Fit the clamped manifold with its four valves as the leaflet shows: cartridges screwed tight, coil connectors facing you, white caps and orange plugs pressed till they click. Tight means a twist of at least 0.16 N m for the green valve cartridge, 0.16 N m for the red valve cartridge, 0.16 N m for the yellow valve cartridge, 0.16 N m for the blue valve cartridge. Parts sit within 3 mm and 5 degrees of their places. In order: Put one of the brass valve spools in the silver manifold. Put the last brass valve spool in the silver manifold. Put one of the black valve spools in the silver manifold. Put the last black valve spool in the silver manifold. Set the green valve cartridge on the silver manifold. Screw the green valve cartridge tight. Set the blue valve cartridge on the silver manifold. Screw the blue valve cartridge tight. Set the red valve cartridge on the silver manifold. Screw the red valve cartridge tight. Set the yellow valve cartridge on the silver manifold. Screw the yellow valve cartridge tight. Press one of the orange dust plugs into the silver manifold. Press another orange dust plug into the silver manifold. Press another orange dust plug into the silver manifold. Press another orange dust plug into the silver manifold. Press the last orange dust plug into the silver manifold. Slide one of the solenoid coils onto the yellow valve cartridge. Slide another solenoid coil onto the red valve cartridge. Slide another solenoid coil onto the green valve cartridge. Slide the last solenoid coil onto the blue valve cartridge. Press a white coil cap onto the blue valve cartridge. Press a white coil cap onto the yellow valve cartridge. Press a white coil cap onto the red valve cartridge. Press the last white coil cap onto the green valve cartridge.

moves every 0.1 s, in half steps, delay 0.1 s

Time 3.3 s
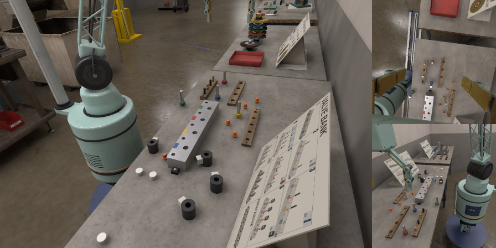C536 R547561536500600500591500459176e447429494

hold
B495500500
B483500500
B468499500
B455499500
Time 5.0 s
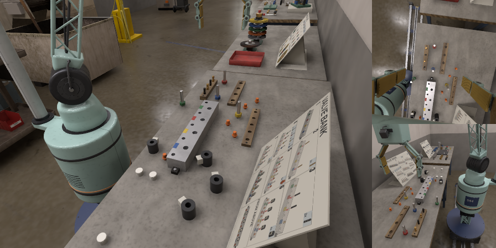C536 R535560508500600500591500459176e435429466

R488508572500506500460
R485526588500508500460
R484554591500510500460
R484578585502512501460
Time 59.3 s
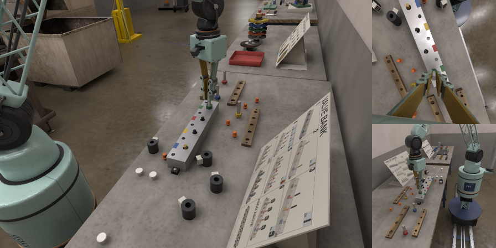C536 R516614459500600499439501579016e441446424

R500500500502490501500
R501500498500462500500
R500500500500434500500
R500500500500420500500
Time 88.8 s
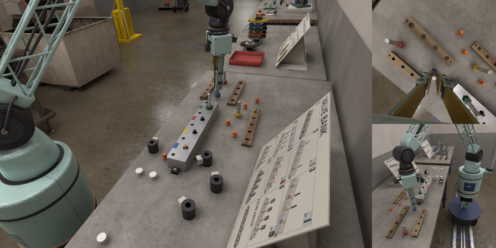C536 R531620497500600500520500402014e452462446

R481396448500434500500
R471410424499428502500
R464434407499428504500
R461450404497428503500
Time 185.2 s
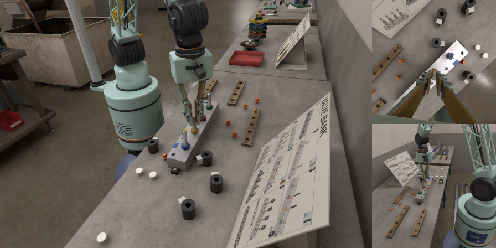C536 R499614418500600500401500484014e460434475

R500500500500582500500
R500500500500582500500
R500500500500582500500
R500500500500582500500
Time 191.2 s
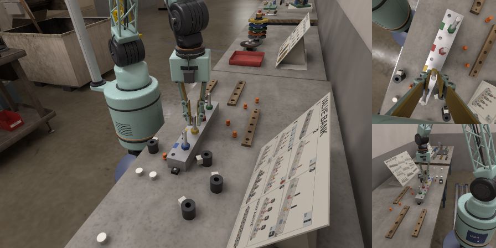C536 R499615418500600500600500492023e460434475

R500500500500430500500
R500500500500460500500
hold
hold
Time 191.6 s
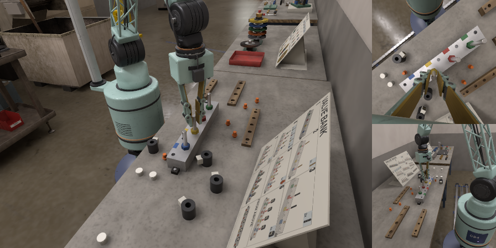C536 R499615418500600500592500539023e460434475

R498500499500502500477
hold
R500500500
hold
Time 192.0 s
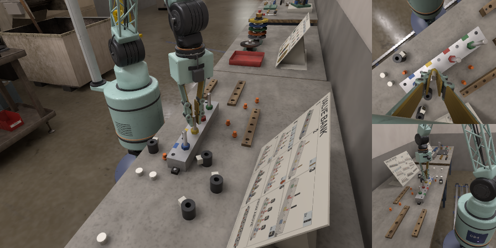C536 R499615418500600500592500539015e460434475

R500500500500502500500
R500500500501526498500
R500500500501560498500
R500500500500580500500
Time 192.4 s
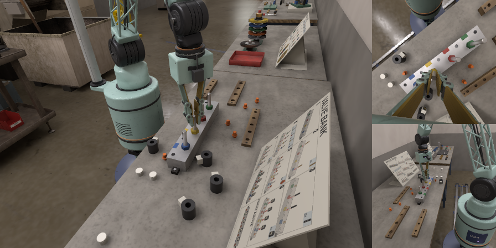C536 R499615418500600500595500532014e460434475

R500500500500582500500
R500500500500582500500
R500500500500582500500
R500500500500582500500
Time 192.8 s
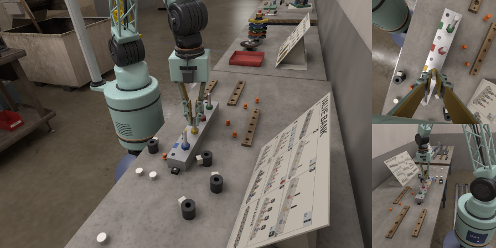C536 R499615418500600500596500474014e460434475

R500500500500582500500
R500500500500582500500
R500500500500582500500
R500500500500584500500
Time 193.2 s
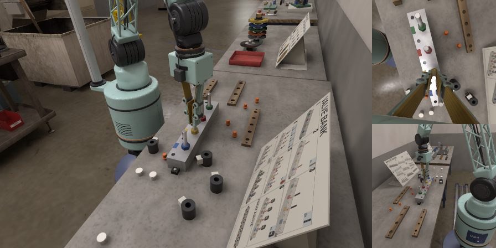C536 R499615418500600500565500424014e460434475

R500500500500584500500
R500500500501584498500
R500500500501582498500
R500500500500582500500
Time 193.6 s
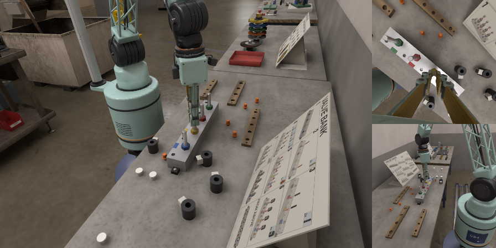C536 R499615418500600500501500400014e460434474

R500500500500582500500
R500500500500584500500
R500500500500584500500
R500500500500582500500
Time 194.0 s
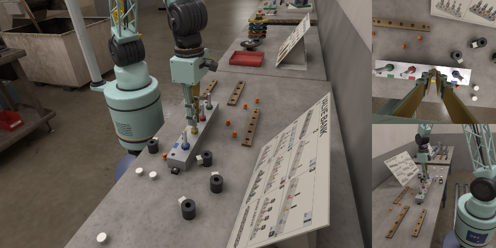C536 R499615418500600500450500413014e460434475

R500500500500582500500
R500500500500582500500
R500500500500584500500
R500500500501582498500
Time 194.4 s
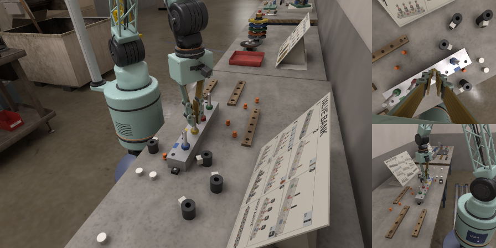C536 R499615418500600500410500457014e460434475

R500500500501582498500
R500500500500582500500
R500500500500584500500
R500500500500584500500
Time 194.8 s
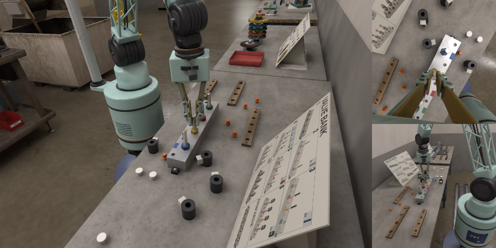C536 R499615418500600500403500524014e460434475

R500500500501582498500
R500500500500582500500
R500500500500582500500
R500500500500582500500
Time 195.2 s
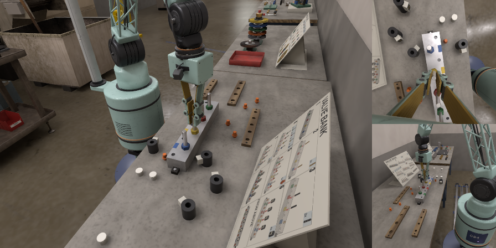C536 R499615418500600500429500570014e460434474

R500500500501582498500
R500500500501584498500
R500500500500584500500
R500500500500582500500
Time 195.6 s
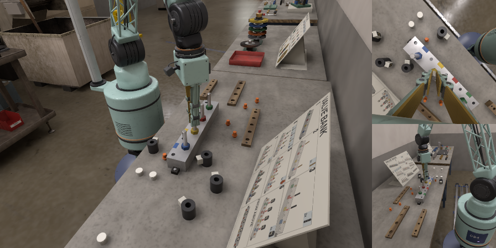C536 R499615418500600500482500598014e460434474

R500500500500582500500
R500500500500582500500
R500500500500582500500
R500500500500568500500
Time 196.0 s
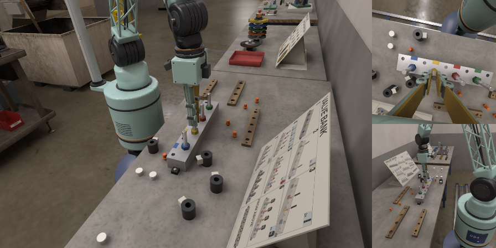C536 R499615418500600500548500588014e460434474

R500500500500536500500
hold
hold
R500500500500500500526
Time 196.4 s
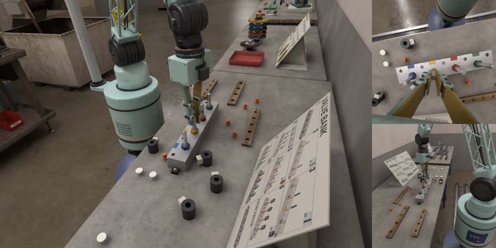C536 R499615418500600500567500574014e460434474

hold
hold
hold
hold
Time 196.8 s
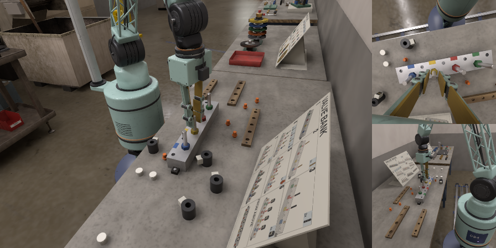C536 R499615418500600500567500574038e460434474

hold
R500500500500496500500
R500504500500470500500
R500508500500438500500
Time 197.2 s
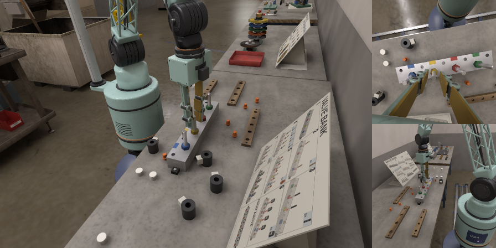C536 R499615418500600500560500580040e460434474

R500512500500420500500
R500512500500416500500
R500510500500416500500
R500510500500416500500
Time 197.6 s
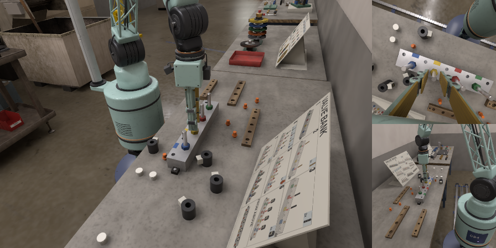C536 R499617418500600500513500599040e461435473

R500510500500416500500
R500510500500416500500
R500510500500416500500
R500510500500416500500
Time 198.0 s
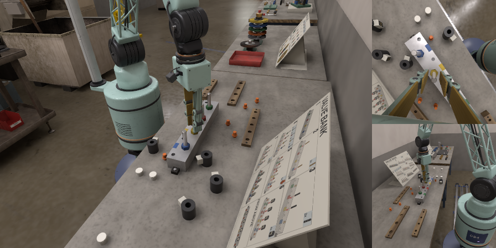C536 R499619418500600500453500588040e462436471

R500512500500416500500
R500510500500418500500
R500510500500416500500
R500510500500416500500
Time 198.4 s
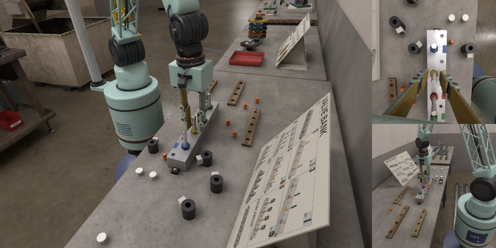C536 R499622418500600500407500538040e464437469

R500512500500416500500
R500510500500418500500
R500510500500418500500
R500506500501418498500
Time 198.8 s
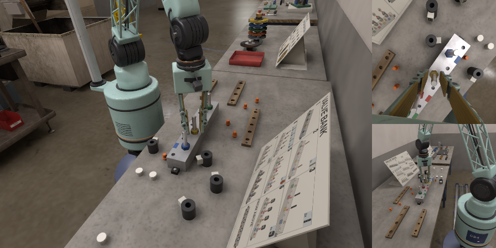C536 R499624418500600500403500478040e465438468

R500504500500416500500
R500500500500424500500
R502500501500454500500
hold
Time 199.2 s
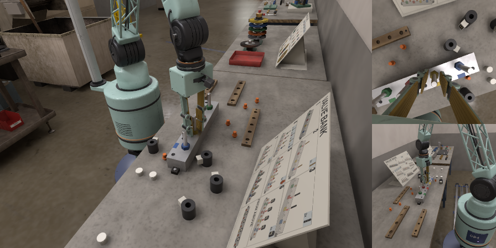C536 R499625418500600500426500433040e465438467

hold
hold
R498500499500500500460
hold
R500500500
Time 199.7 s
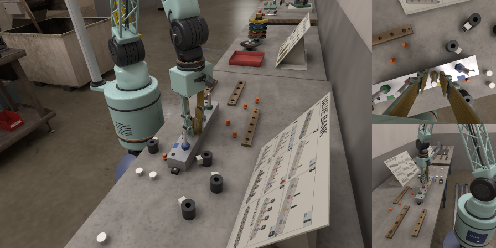C536 R499625418500600500426500433040e465438467

hold
hold
hold
R500500500500508500500
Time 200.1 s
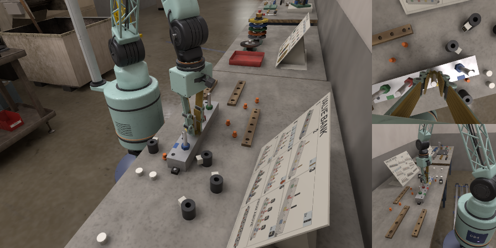C536 R499625418500600500426500432026e465438467

R500500500500532500500
R500500500500558500500
R500500500500570500500
R500500500500572500500
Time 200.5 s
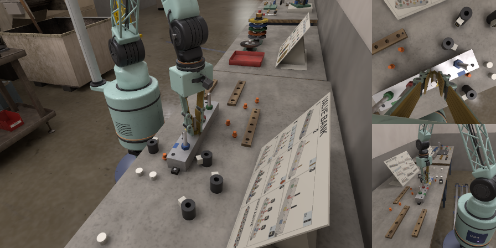C536 R499625418500600500413500450026e465438467

R500500500500572500500
R500500500500572500500
R500500500500572500500
R500500500500572500500
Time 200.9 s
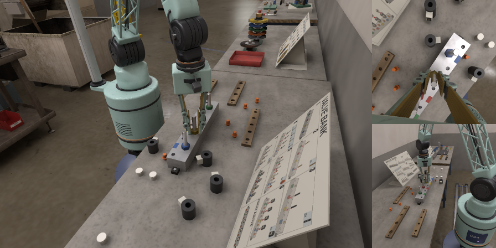C536 R499625418500600500400500501026e465438467

R500500500500572500500
R500500500500572500500
R500500500500572500500
R500500500500572500500
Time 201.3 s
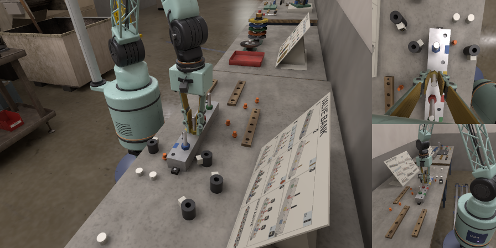C536 R499625418500600500414500552026e465438467

R500500500500570500500
R500500500500570500500
R500500500500572500500
R500500500500568500500
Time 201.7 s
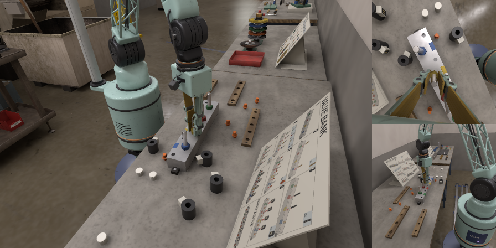C536 R499625418500600500452500588026e465438467

R500500500500552500500
R500500500500538500500
R500500500500530500500
R500500500500528500500
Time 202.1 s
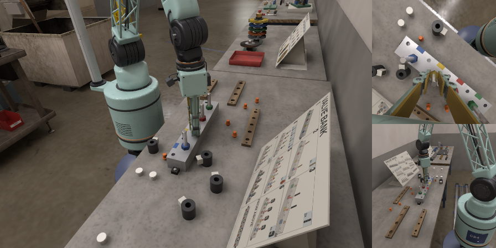C536 R499625418500600500489500599026e465438467

R500500500500522500500
R500500500500514500500
R500500500500510500500
R500500500500512500500
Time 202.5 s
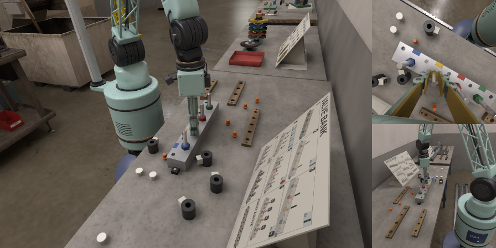C536 R499625418500600500504500600026e465438467

R500500500500512500500
R500500500500512500500
R500500500500512500500
R500500500500500500500
